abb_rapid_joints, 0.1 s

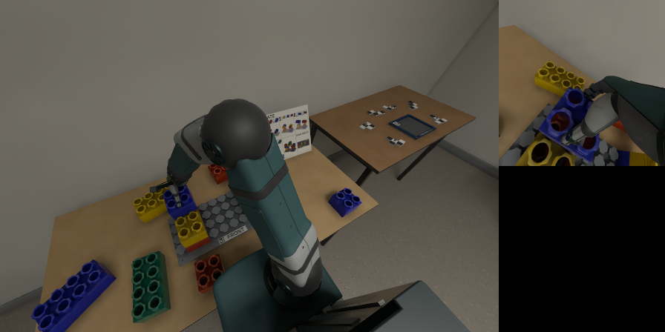R joints -27 22 120 9 26, 495 251 216, -20 20 -96, 98 10 -18, 84, tips 14 -2 125, 21 97 126, 4 98 126. Torso joints 627. Base. Camera 11 141 856, 60 -27 -75, -41 -91 0
MoveAbsJ [-26.8,22.2,120.0,9.1,26.3], vmax, fine, tool0;
g_MoveTo 84.2;
Set_thumb [14.3,-1.9,125.3];
Set_index [20.7,96.7,126.0];
Set_middle [4.1,97.9,125.7];
Set_torso [626.6];
Set_base [0.0,0.0,0.0];

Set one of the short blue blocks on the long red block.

MoveAbsJ [-26.8,26.0,120.7,4.0,26.8], vmax, fine, tool0;
g_MoveTo 69.4;
Set_thumb [14.4,11.0,126.7];
Set_index [21.1,87.0,127.9];
Set_middle [4.3,92.5,125.8];
Set_base [0.1,0.0,0.0];
